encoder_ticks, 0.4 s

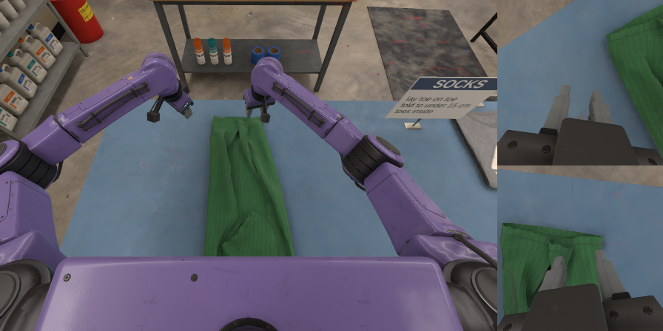R joints 61 8 117 59 -103 -93 54, 644 -24 925, 25 12 -96, 30 -95 -4, 43. L joints 68 44 106 90 -90 -94 35, 606 216 971, 29 1 -96, -60 -78 -19, 30. Torso joints 839. Base. Head 0 63. Camera 113 0 1535, 45 0 -89, 0 -100 0
2746,2139,3382,2718,878,995,2662,43,2818,2546,3258,3074,1024,975,2445,30,839,0,0,2048,2048,2765

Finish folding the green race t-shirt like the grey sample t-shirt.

2771,2011,3345,2570,830,1031,2833,43,2817,2547,3258,3074,1024,977,2443,30,839,0,0,2048,2048,2765
